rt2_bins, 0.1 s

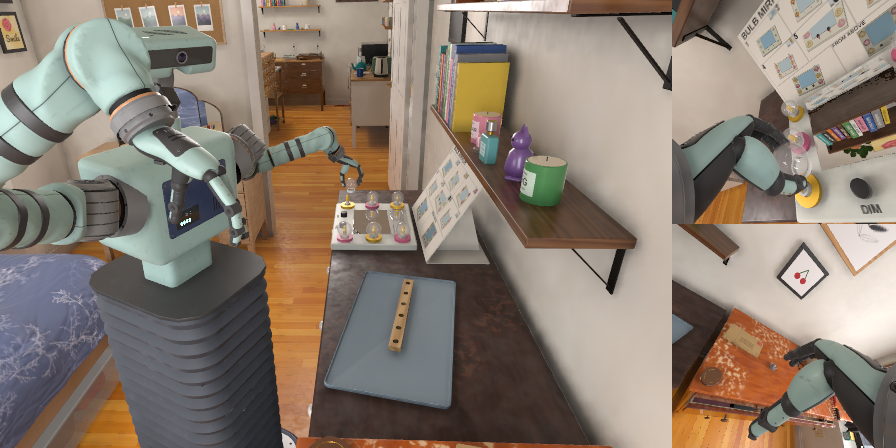R 452 -330 494, 0 0 -100, 100 0 0, 81, tips 13 -10 103, 18 89 104, 3 90 105. L 105 710 137, 0 -1 -100, -63 -77 0, 41, tips 12 -12 104, 17 -65 105, 3 -65 105. Base. Camera 810 -661 713, -44 79 -43, 88 48 -2

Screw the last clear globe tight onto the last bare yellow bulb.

0 128 128 128 128 128 128 0 128 128 128 128 128 128 128 128 128 122 135 126 128 128 129 173 128 128 128 128 128 128 128 128 128 128 128 128
